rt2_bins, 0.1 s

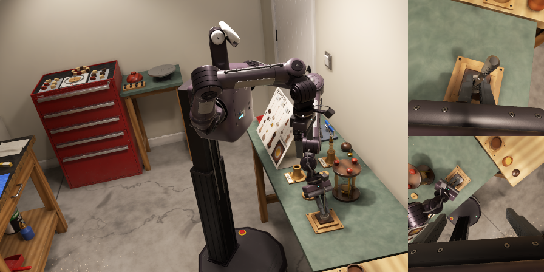R 474 -229 452, 0 0 -100, 0 -100 0, 110. L 512 -117 63, 41 -38 -83, -68 -73 0, 11. Base. Camera 831 -1342 1222, -49 71 -51, 86 48 -16

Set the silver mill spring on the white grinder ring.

0 128 128 128 128 128 128 0 128 128 128 128 128 128 187 128 128 128
